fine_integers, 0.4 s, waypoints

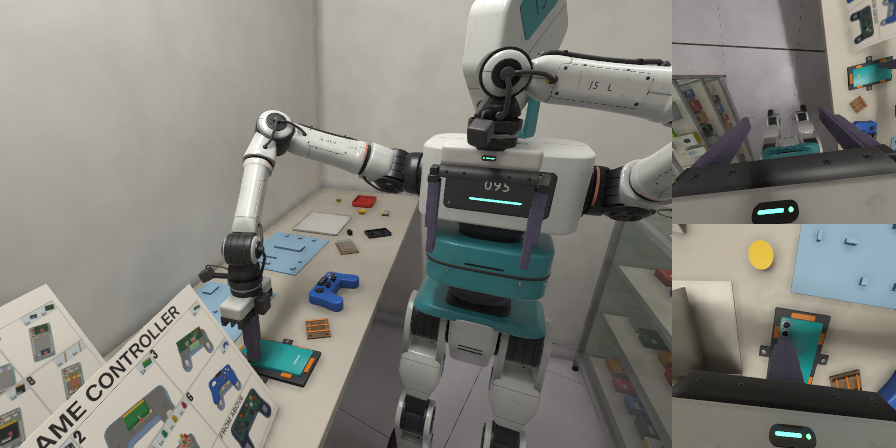R 424 -435 35, 0 0 -100, -99 -11 0, 0. L 371 -14 349, 0 0 -100, 0 -100 0, 128. Base. Camera 931 3 611, -84 -39 -38, -41 91 -1
42406,-43497,3488,-23396,20963,-70,0,37070,-1410,34895,31404,1,40,12800,0,0,0

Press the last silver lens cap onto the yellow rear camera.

42332,-43444,3982,-23374,20953,29,0,37266,-1525,34816,31416,5,3,12800,11,2,4
